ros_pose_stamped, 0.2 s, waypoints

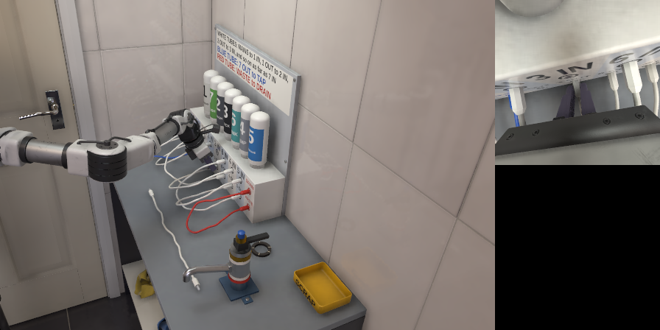R 911 29 52, 47 0 -88, -1 -100 0, 12. Base. Camera 420 -1169 856, 40 75 -52, 90 -44 5
pose: {position: {x: 0.9114, y: 0.0293, z: 0.0524}, orientation: {x: 0.970, y: -0.004, z: 0.244, w: 0.001}}
gripper: {position: 0.0122}
base: {forward: 0.0000, left: 0.0000, turn_left: 0.000}

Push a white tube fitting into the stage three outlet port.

pose: {position: {x: 0.9072, y: 0.0293, z: 0.0527}, orientation: {x: 0.971, y: -0.004, z: 0.240, w: 0.001}}
gripper: {position: 0.0233}
